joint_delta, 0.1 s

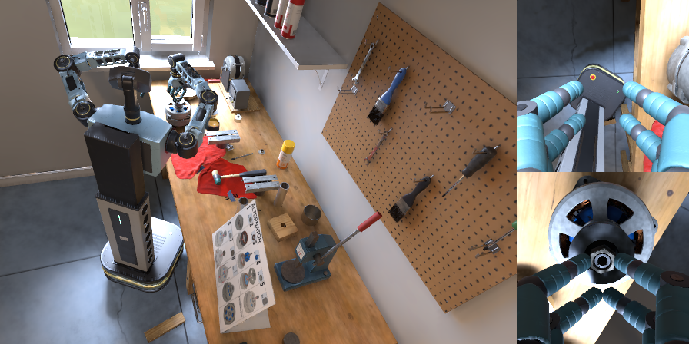R joints 103 6 -86 63 100 -100 -89, 518 8 163, -1 1 -100, -84 54 1, 20, tips 18 -18 131, 19 18 131, -19 7 127, -19 -8 127. L joints 114 52 -88 114 -68 103 6, 398 181 200, 2 2 -100, 51 -86 0, 36, tips 19 26 131, 19 -26 131, -19 -26 131, -19 25 131. Torso joints 674. Base. Camera -919 -617 1281, 69 3 -72, 24 -95 19

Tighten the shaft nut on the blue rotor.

R504509492496499502876485t500505499i500493498m500503502r500497502 L500500500500500500500499i500500500m500500500r500499499 B500500500
